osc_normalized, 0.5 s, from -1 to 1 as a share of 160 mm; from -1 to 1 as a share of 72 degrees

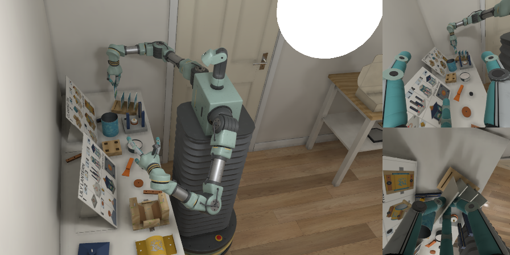R 484 -572 200, 2 -1 -100, -96 27 -3, 0, tips 0 -8 146, 5 5 145, -5 5 146. L 441 203 368, 17 -98 -7, -96 -18 22, 142, tips 0 82 147, 71 -41 147, -71 -41 147. Base. Camera 625 1348 1491, -26 -72 -65, -96 27 9

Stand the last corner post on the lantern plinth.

[0.000, 0.002, -0.232, 0.000, 0.000, 0.000, 0.79, 0.000, 0.000, 0.000, 0.000, 0.000, 0.000, 0.000, 0.000, 0.000, 0.002, -0.003, 0.000, 0.000, 0.000, 0.000, -1.00, 0.000, 0.000, 0.000, 0.000, 0.000, 0.000, 0.000, 0.000, 0.000, 0.000, 0.000, 0.000]
